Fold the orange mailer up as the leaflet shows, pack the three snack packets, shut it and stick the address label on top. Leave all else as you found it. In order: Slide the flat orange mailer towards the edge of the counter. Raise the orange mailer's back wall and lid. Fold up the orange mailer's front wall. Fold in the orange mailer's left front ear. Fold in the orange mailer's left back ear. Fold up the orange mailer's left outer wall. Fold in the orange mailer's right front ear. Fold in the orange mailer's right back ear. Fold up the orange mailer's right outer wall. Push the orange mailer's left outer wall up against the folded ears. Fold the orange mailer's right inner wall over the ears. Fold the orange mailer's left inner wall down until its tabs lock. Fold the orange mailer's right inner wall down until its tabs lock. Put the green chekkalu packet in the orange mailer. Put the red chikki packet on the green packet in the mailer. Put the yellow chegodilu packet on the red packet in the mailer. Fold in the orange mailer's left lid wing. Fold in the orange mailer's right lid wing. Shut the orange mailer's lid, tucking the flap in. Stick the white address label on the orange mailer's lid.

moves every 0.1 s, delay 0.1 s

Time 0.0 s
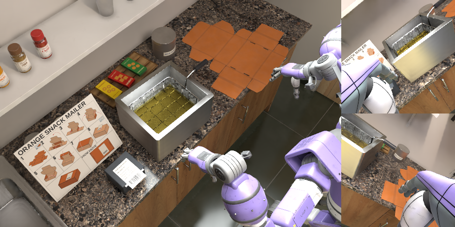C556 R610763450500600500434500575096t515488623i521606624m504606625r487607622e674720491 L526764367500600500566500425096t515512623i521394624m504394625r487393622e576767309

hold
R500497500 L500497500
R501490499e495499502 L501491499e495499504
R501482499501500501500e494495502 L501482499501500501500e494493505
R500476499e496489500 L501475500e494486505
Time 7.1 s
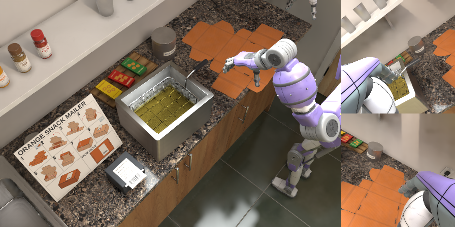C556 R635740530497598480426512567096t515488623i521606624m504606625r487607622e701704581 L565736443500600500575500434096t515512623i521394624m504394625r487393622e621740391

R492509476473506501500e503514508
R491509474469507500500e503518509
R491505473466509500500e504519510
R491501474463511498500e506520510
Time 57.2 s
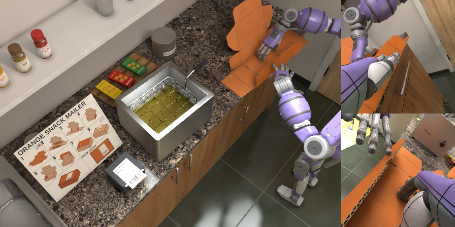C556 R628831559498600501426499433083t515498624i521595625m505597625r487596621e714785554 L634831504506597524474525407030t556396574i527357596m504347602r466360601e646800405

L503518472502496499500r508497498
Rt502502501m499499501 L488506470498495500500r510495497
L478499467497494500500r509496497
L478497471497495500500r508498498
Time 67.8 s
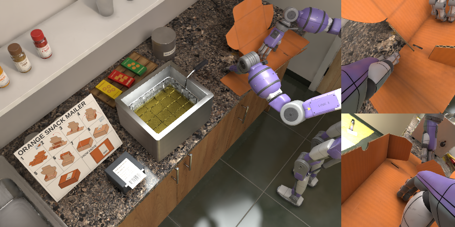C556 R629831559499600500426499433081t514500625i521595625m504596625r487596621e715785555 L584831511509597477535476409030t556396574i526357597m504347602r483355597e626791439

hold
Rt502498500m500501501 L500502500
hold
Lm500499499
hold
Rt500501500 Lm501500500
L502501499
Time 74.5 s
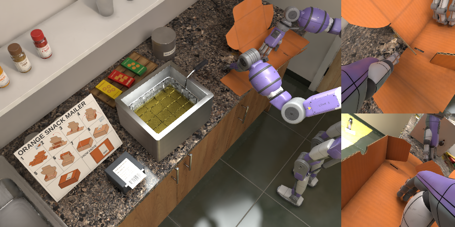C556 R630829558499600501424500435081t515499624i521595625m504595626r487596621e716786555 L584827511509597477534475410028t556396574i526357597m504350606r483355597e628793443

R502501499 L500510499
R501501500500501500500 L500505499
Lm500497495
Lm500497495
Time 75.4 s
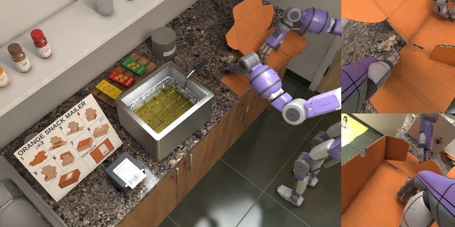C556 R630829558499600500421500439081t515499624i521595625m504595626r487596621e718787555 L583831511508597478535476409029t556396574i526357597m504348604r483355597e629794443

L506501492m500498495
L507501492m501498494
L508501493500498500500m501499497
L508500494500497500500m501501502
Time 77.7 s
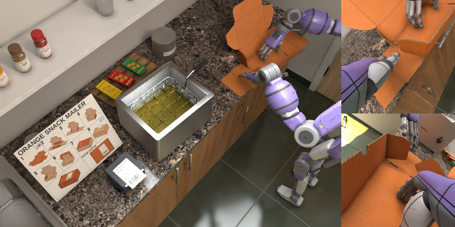C556 R630831557499600500421499439081t515499624i521595625m504595625r487596621e718788554 L600823491505599487529486405030t556396574i526357597m504346602r483355597e640801418

R501505500 L508513482514508503500
R501506500 L510513484513505504500
R501508500 L514514486511500504500
R501509500 L518514489509494503500
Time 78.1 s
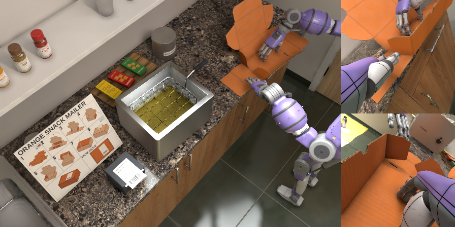C556 R630831557498600500421499439081t515499624i521595625m504594625r487596621e718788554 L603829484499600508517508402030t556396574i526357597m504346602r483355597e652802404

R501510501 L522514492507488502500e551510491
R502511501t500501501m500502501 L526513494506484501500e558510498
R502512501 L528513495505482501500e562507503
R502513501t500502501 L527513496504482502500e560501502
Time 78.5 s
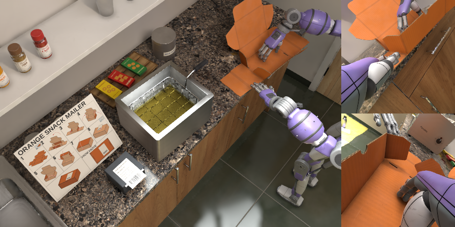C556 R630831557498600500421499438082t515497624i521595625m504593625r487596621e717788554 L613834480494598519532520407030t556396574i526357597m504346602r483355597e674806399

Rm499503501 L523524502503484502500e547496499
Rm499504501 L516536510503487502500e527495497
Rt500503500m499505501 L510536515503490502500e516499503
Rt499503501m499505502 L505527517503493502500e510503510
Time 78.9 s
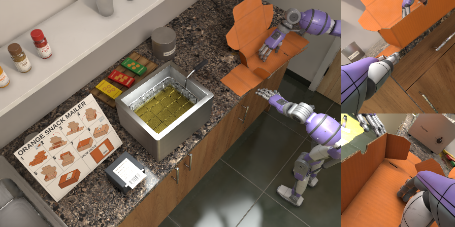C556 R630831557498600501421499438081t515497624i521595625m504593624r487596621e717787554 L622844481486596522552526419030t556396574i526357597m504346602r483355597e694805399

Rt499504501 L501516520502495502500e503506514
Rm499506502 L497507521501497501500e497507514
Rt499504500 L496505520500497500500e494507514
Rm499507501 L495503520501497501500e493506513
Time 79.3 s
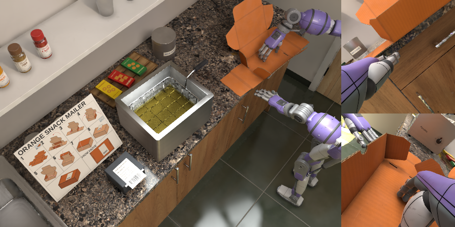C556 R630831557498600501421499439081t515498625i521595625m504593625r487596621e717788554 L624853488482595524558530424030t556396574i526357597m504347602r483355597e695807404

L496503514e495504508
R502514501 L498501506
Rm498507501 Lm500499499
Rt499504500 Lm500500499
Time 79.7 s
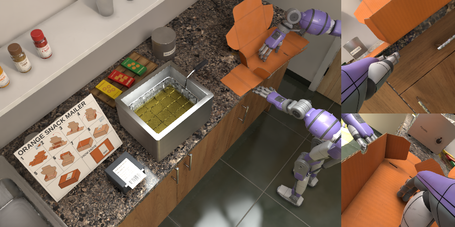C556 R630831557498600501421499439081t515498624i521595625m504594625r487596621e717788554 L623853494480595524560531426029t556396574i526357597m504347602r483355597e694809408

Lm500499499
Rm498508502
Rt499505501 Lm500500499
R501514501500500498500 L497501501m500499498
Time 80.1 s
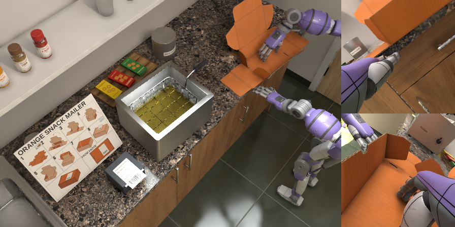C556 R630831557498600500421498438081t515498624i521595625m504594625r487596621e718788554 L623853494480595524560531426029t556396574i526357597m504347602r483355597e694809408

R501514500
R501514500m498508501 Lm500500499
Lm499500500
Lm500501501
L497498500
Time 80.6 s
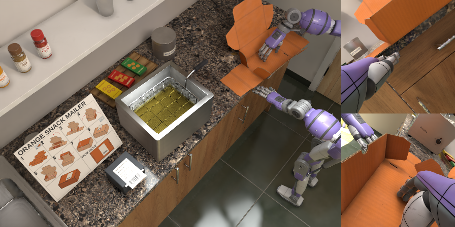C556 R630831557498600500421499438081t515499624i521595625m504594626r487596621e718788554 L622853494480595525560532426029t556396574i526357597m505347602r483355597e693809408

L495492498499502499500m499501501e485498489
Rm498509501 L492486496498504499500e473495480
L490484495498506498500m499500501e469494480
L487484495499508498500e464492480
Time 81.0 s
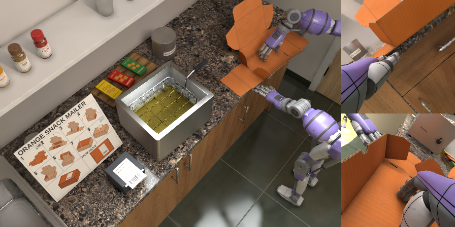C556 R630831557498600500421499438080t515499624i521595625m504595626r487596621e718788554 L621849492482595524557530423028t556396574i526357597m505350605r483355597e688808403

Rt498504501m498509500 L482483495499513499500m499497497r500500501e449485474
L479479496498517499500e437478474
L479475499496518498500i500498498m498491491r499500500
Rt499503500 L483472504496518498500m496490490r499500500
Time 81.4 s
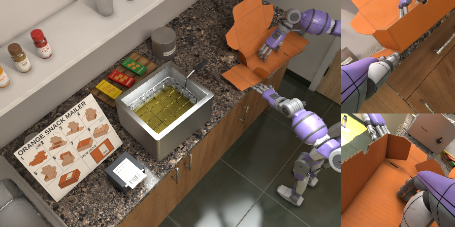C556 R630831557498600501421499439080t515500625i521595625m503596625r487596621e718788554 L615842489489597523540526412025t556396574i527359600m506354610r483356599e668802393

Rt499502500 L490474506495518497500m497493493r500499499
Rm501506501 L495476507495518498500m498495494
Rt498501500m501505501 L497478510495518498500m499494493
Rt498500500m502504501 L500482513494518498500m501494492r500499498
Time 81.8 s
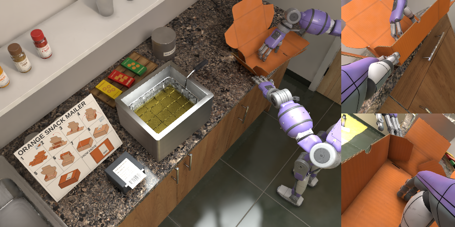C556 R630831558499600501421500439080t515501625i521595625m502597625r487596621e717788554 L612832491496599516516517403029t556396574i527356597m501348604r482355597e644790390

L502486516494519499500m503494492
Rt498500500m503504501 L503491515496516500500i501499499m503494492r500500499
Rm503504501 L503496509498509500500m504496495r500501501
Rt497500500m503503501 Li502499498
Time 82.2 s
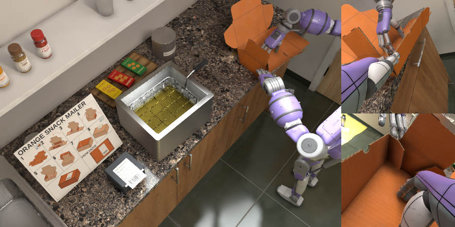C556 R629831558498600501421499439081t516500625i521595625m503597625r487596621e717788554 L612826496500600508493508401031t556396574i526357597m500345600r482355597e632786399

Lm505497497
Rm503503501 L501502501501499500500i502499498m506498497
Rt497500499 L500505496503493500500i502499499m507498497
Rm503502501 L498509491504487500500m507500499
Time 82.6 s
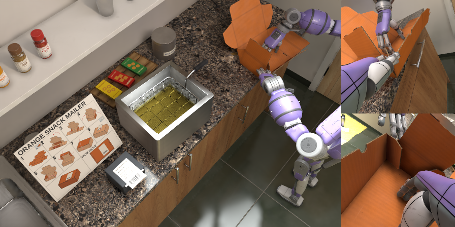C556 R629831558498600501420499439081t516500625i521595625m503596625r487596621e717788554 L612827496500600509495509401031t556396574i527357597m502344600r482355597e632786398

Rt496499499 L497512488504484500500m506501501e523506482
Rt496499500 L497515487504484501500m503501501e526509484
Rm503501501 L497520487503485501500i499500500m502497495e527510487
Rm503501501 L500521484502488500500i499501501m500496493e526508487
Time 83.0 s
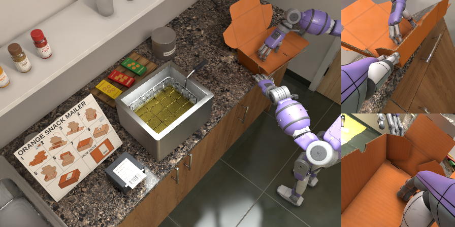C556 R629831557498600501420499439082t515499624i521595625m504597625r487596621e717788554 L611832490497599516518516403029t556396574i528356596m508348604r482355597e641788391

Rm503500501 L506508480501493501500m497499498
L513498476500496501500
L516491473m497500500
Rm501499502 L515491477m499500500
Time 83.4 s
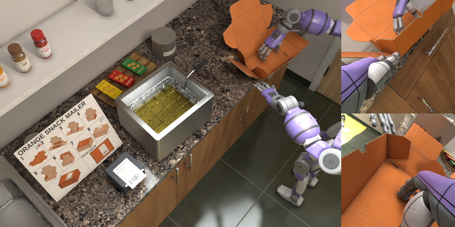C556 R629831557498600501420499439082t515499624i521595625m505597625r487596621e717788554 L616833480495598517528518406028t556396574i527357597m505349606r482355597e652786380

L508495488
Rm501498502
Lm500499499
hold
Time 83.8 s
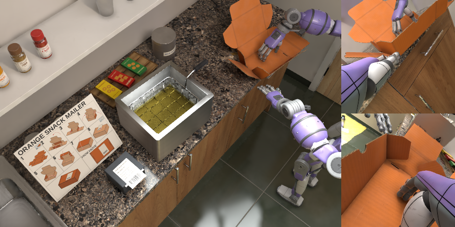C556 R629831557498600500421498439082t515498624i521595625m504596626r487596621e717788554 L618832476495598517528518406028t556396574i527357597m505350607r482355597e654783377

Rm501498501
Lm500499498
Rm501497501 L500501501
hold
Lm500496495
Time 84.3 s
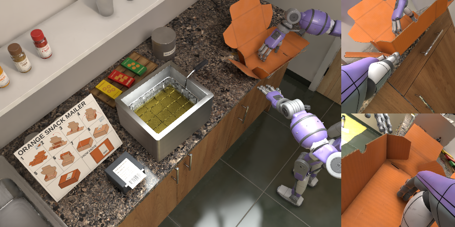C556 R629831557498600500421499439082t515498624i521595625m504596625r487596621e717788554 L618832476495598517528518406027t556396574i527357597m505351608r482355597e654783377

Rt497501501
hold
R504513501m501497501 L500500500500501499500
R506496502499500498500 L497496501500507500500
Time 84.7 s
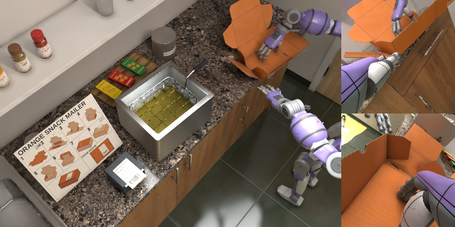C556 R629831557498600501421499439082t515498625i521595625m504596625r487596621e717788554 L618832476495598517527518405028t556396574i527357597m505350607r482355597e654783377

R507474503499502498500m501496501 L492491502500514500500
R512455504t500500499m501497500 L490488502500518500500
R522453505500501500500t502496499i500503500m499505499r500504500 L490488500500519500500e465468504
R533462504500502500500t503491499i500509500m499511499r500509500 L490489499500519500500e473478508
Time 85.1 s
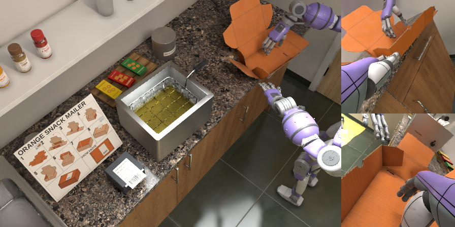C556 R633818559499600500419500441079t513499625i521595625m505593626r487596621e720786557 L616828477498598517507517402028t556396574i527357597m505350607r482355597e642773376

R539470502499503500500t502489498i500510499m499513499 L490488500500519499500
R546484498498504501500r500506500 L492487504499519499500
R551494494497506502500t500497499r500504500 L493483509500519500500
R556501492497508502500r500502500 L496476519499519500500
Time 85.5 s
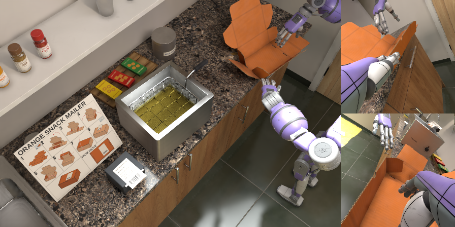C556 R651807559497600500416497445096t515488623i521606624m504606625r487605621e735786562 L612822478503599517479517404028t556396574i527357597m505350607r482355597e633767380

R556502492498508502500 L500468530498518500500
R557502492498508502500 L501465539498517500500
R555503492497508503500 L502467543497515501500
R550509489497509503500e566492478 L504473548496511502500
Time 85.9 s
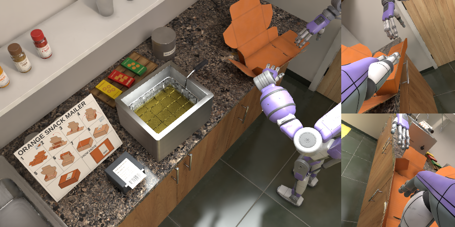C556 R675807555492600498410492456096t515488623i521606624m504607625r487607621e763788560 L611809491507599513454515412028t556396574i527357597m505350607r482355597e623773395

R545517485497510503500e561493469 L506479552496507503500
R537528480497511504500e555498458 L508484554496505503500
R529537477498513506500 L508485555496505503500
R525543475498514506500 L508487554495504503500
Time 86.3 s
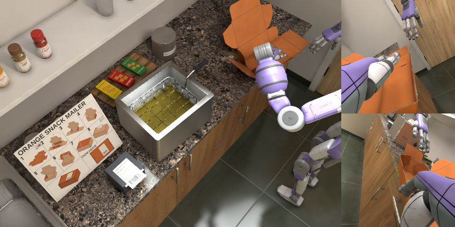C556 R692815548485599496405484472096t515488623i521606624m504607625r487607621e790785546 L614800513504600505444507417028t556396574i527357597m505350607r482355597e615777422

R525543475498513505500 L508488553495504504500
R518529483499509503500 L506491536
R508513492 L503496515500501501500
R501503498 L499501501
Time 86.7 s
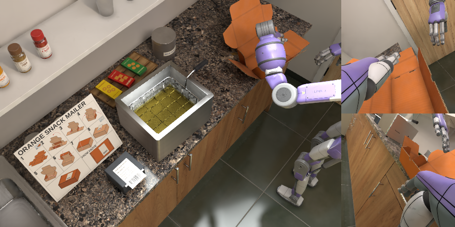C556 R701830540477597497403477488096t515488623i521606624m504607625r487607621e804786523 L617795531500600499440499420028t556396574i527357597m505350607r482355597e613773447

hold
hold
hold
R500500500
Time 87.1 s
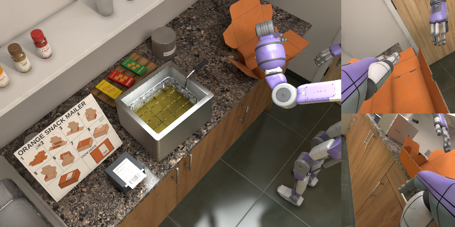C556 R701830540478597497403477488096t515488623i521606624m504607625r487607621e804786522 L616796531500600500440500420028t556396574i527357597m505350607r482355597e614773447

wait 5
L500500500
hold
Lt509506503i499503504m500497496
Lt522530519i497514515m499508506r501505505
Lt516559537i495524521m499525515r502515514
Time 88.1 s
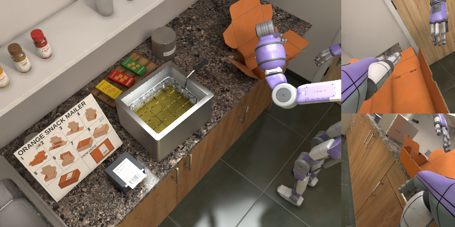C556 R701830540478597497403477488096t515488623i521606624m504607625r487607621e804786522 L616796531500600500440500420033t566405579i526361603m505353609r483356599e614773447

Lt483583545i495531521m499533516r504526519
Lt445585532i497523513m500530510r504529517
Lt445559513m500516503r503521510
Lt469531499m500509500r501512504
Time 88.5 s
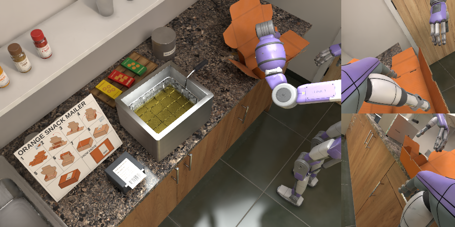C556 R701830540478597497403477488096t515488623i521606624m504607625r487607621e804786522 L616796531500600500440500420095t529501626i521393624m504389626r487388620e614773447

Lt488512497
Lt494504498
hold
hold
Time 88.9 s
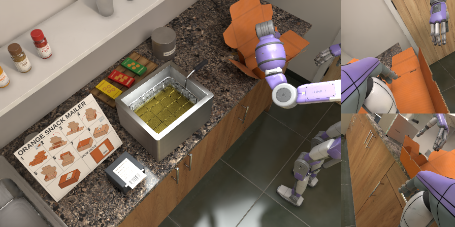C556 R701830540478597497403477488096t515488623i521606624m504607625r487607621e804786522 L616796531500600500440500420096t517512623i521394624m504393625r487393621e614773447

Lt499501500
Rt509504502i500504499m500501500
Rt539528501i502515493m500509499r500505499
Rt558559486i503524486m500525493r498517493
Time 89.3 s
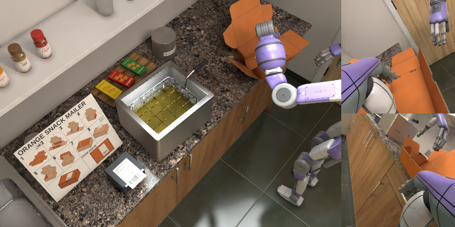C556 R701830540478597497403477488096t521490624i521608624m504607625r487607621e804786522 L616796531500600500440500420096t515513623i521394624m504393625r487393621e614773447

Rt547583466i505529479m500535486r497526487
Rt506587453i504524479m501529485r496528481
Rt481561464i503515485m501517488r497516488
Rt481528483m500510491r498510491
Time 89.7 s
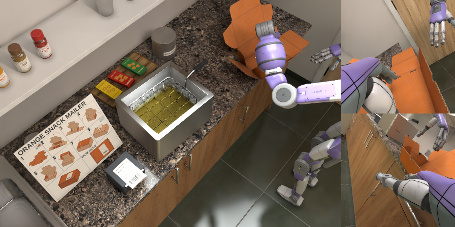C556 R701830540478597497403477488040t575586584i526638604m504645610r484637605e804786522 L616796531500600500440500420096t515513623i521394624m504393625r487393621e614773447

Rt488509496m500507493r499506494
Rt494503499 Lt500499500i500502500m500502500r500502500
R491508492500502500500 L506511506500499500500t500493501i500507501m500507500r500508500
R477519482500504499500e477529479 L513526515500497500500t500491501i500509501m500511500r500506500
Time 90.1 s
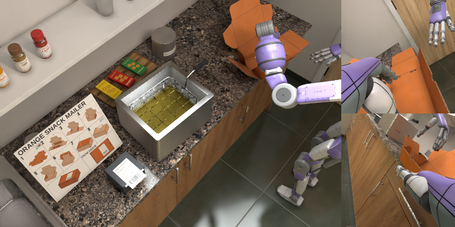C556 R699831538478597497403478489027t556604574i527640602m504653602r482645598e803788521 L617797532500600500441500420096t515510623i521397625m504396625r487396621e614774447

R469524478500504499500e469535473 L517535520500496500500t500491501i500508501m500506500r500506500
R467524480501504499500 L516537520500495500500t500496501i500503501m500501501r500505500
R471522491 L513540514t500488501i500507501m500503500
R478518507500501500500 L507543505t500498500i500501500m500501500
